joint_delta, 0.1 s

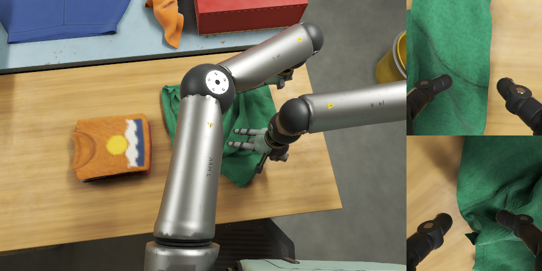R joints 100 6 -111 108 -68 3 125, 408 23 72, -1 0 -100, 41 91 0, 45, tips 0 -32 145, 23 103 129, 0 30 147, -23 103 129. L joints 94 0 -110 61 -71 3 -109, 647 -2 74, 17 3 -98, 14 -99 0, 46, tips 0 33 145, 23 -102 129, 0 -30 146, -23 -103 129. Torso joints 704. Base. Camera 196 211 913, 30 0 -95, 3 -100 1

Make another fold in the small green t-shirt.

R491503493503505488499501t500500500i500500500m500500500r500500500 L492498497498506495501499t500500500i500500500m500500500r500500501
